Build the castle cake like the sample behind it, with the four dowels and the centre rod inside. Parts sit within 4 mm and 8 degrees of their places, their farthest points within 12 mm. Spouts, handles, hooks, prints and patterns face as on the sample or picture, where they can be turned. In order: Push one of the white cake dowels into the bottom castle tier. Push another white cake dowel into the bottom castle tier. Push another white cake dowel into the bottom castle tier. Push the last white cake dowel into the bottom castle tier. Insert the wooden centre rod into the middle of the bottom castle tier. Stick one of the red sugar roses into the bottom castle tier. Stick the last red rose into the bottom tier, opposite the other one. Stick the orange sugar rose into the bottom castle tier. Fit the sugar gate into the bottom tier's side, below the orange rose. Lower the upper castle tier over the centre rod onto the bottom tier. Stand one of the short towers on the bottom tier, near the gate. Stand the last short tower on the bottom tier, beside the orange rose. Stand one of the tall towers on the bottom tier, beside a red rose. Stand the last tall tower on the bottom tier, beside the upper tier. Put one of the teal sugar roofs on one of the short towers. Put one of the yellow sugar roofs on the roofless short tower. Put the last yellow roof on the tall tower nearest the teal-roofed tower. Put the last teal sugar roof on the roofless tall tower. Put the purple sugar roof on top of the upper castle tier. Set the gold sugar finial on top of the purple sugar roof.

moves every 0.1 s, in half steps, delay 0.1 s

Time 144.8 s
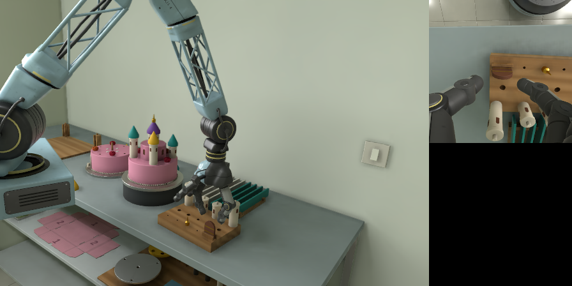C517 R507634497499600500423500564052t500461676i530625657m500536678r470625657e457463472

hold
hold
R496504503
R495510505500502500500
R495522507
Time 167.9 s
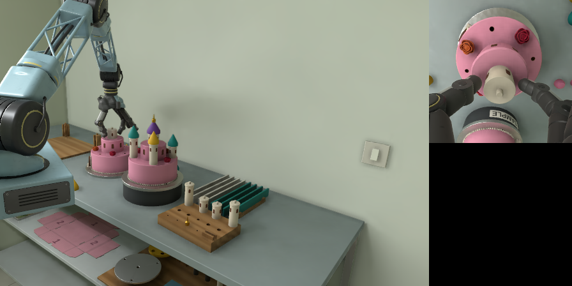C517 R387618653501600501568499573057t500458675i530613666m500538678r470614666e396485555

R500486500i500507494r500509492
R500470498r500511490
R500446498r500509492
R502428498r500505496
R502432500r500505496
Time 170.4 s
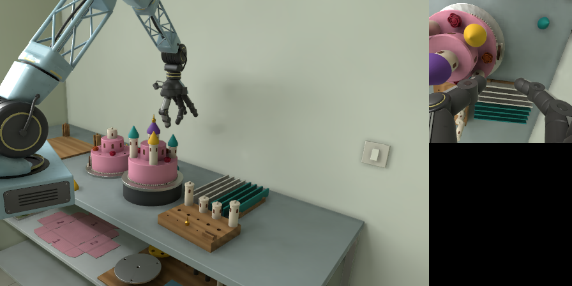C517 R465591611501600501552499585042t500466676i530625657m500532678r470624657e429462517

R565516413498490500500
R561524412498492500500
R557530410498494500500
R553536409498494500500
R549542410500492498500
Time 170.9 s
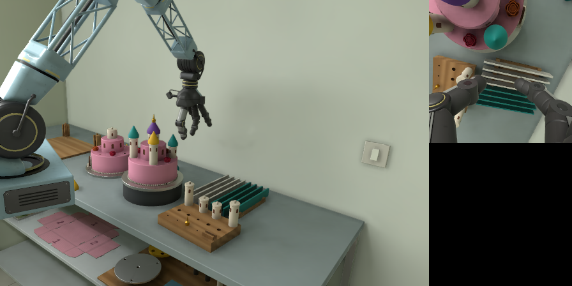C517 R483597585500600501544499590042t500466676i530625657m500532678r470624657e436459503

R543550411500494498500
R537554413500494500500
R533560415
R532566418498496500500
R528570419498496500500
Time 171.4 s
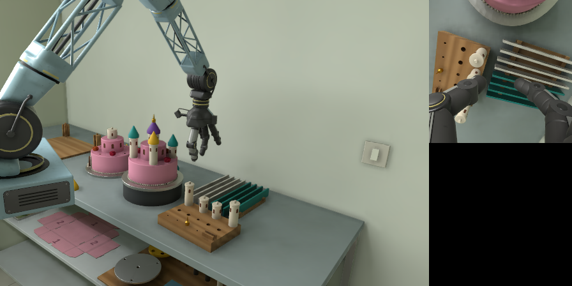C517 R493610563500600501539499592042t500466676i530625657m500532678r470624657e442460496

R524572421500496500500
R520570428500496498500
R515564437
R510548461500498500500
R506532478
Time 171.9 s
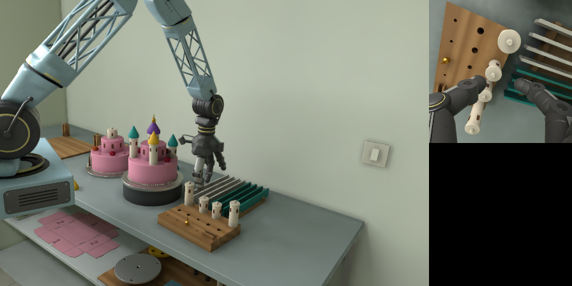C517 R499628543500600500536500593042t500466676i530625657m500532678r470624657e453465493

R502514491
R500504498
hold
hold
R500506500
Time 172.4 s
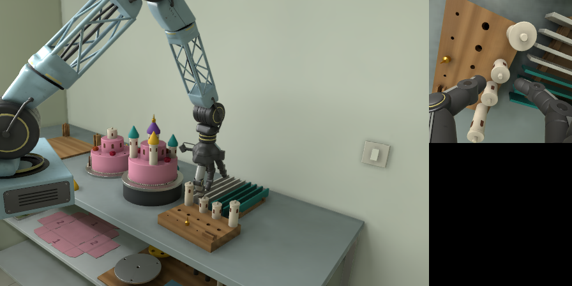C517 R500633541500600501536499593042t500466676i530625657m500532678r470624657e456468493

R498514502
R500524502
R500534502
R500538502
R500538500t500502500m500498500
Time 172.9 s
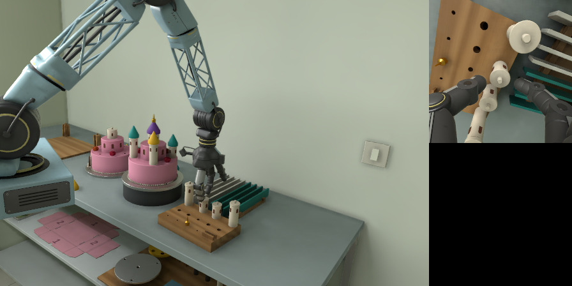C517 R500638541500600500536500593042t500466676i530625657m500532678r470624657e458471495

R500528500i500499501m500496499r500499501
R500518500t500506499i500495504m500491498r500495504
Rt500501500i500499500m500498500r500500499
R500502500i500501499m500501501r500501499
Rt500501500m500501501
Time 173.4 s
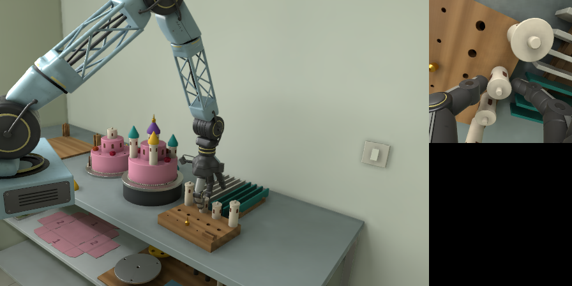C517 R500644541500600500536500593033t500469676i530622659m500526677r470621660e461475498

Rt500504500m500496500
Rm500495500
Rt500504500m500495500
Rt500500501m500499500
Rt500507498i500496503m500489496r500497503
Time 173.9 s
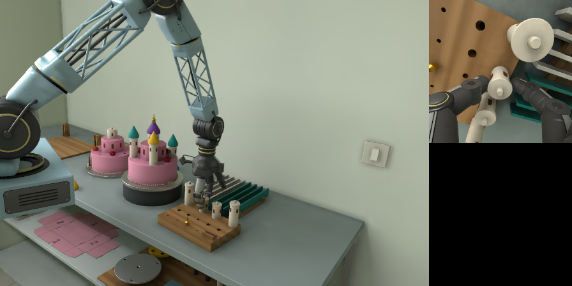C517 R500644541500600500536500593029t500472676i530625657m500524678r470624657e461475498

Rt500514495i500493506m500478491r500493506
Rt500517494i500493506m500476490r500493506
Rt500515495i500492506m500479492r500492506
Rt500515495i500492506m500478492r500492506
Ri500492506m500479492r500492506
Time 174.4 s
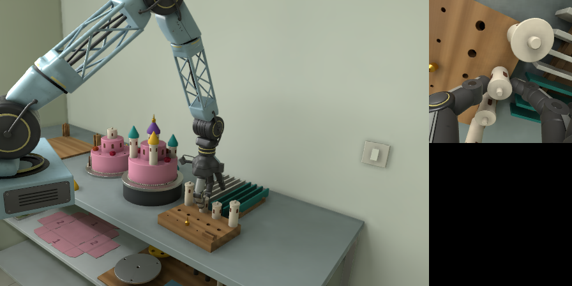C517 R500644541500600500536500593026t500473675i530616664m500522677r470616664e461475498

Rt500514495i500492505r500492505
Ri500492505m500480493r500492505
R500496500t500513496i500492505r500492505
R500486500i500492505r500492505
R500472498i500492504r500493504
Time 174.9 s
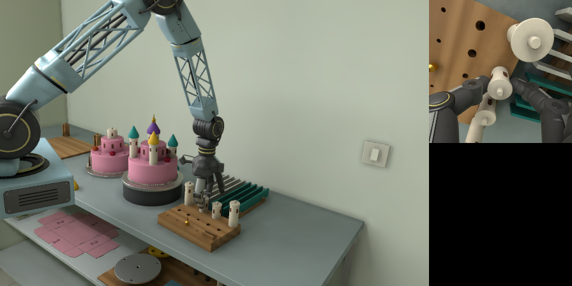C517 R500644541500600500536500593026t500474675i530604672m500523677r470604672e461474497

R500452498i500494503m500480493r500496502
R498436500
R490424512i500496502m500481493r500498500
R483420526498502500500
R474416542t500512496r500497501e450460488
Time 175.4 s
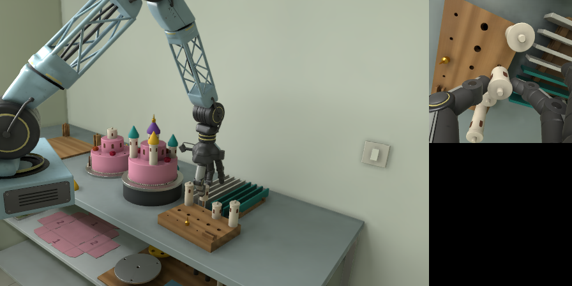C517 R500630542500600501536499593026t500474675i530597675m500523677r470599675e454466493

R468414552500502500500
R464412553500504500500
R463414557
R461416559500504502500
R459418560500504502500
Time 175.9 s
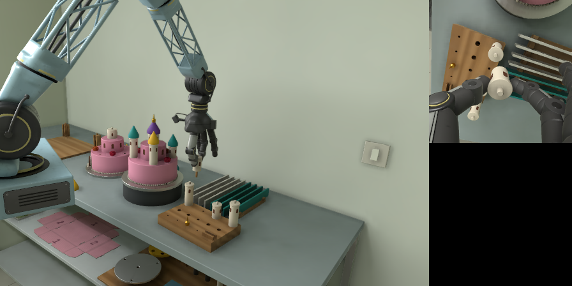C517 R491607555501600500538500592026t500474675i530595676m500523677r470596676e439456491

R457420560500504500500
R452426563500506500500
R451432568500506500500
R447436568500506502500
R443440571500506502500
